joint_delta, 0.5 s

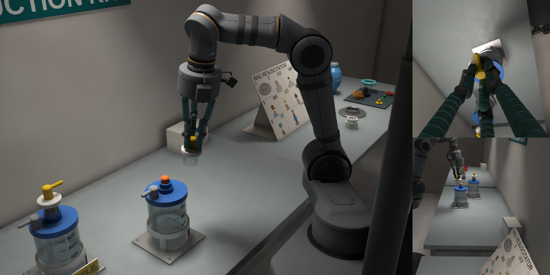R joints 50 -85 6 78 -39 106 -107, 450 52 280, 16 1 -99, -94 -31 -15, 19. Torso joints 655. Camera -172 782 740, 56 -71 -42, -79 -61 -2

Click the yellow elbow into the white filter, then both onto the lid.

R297696642264399767255481 T499
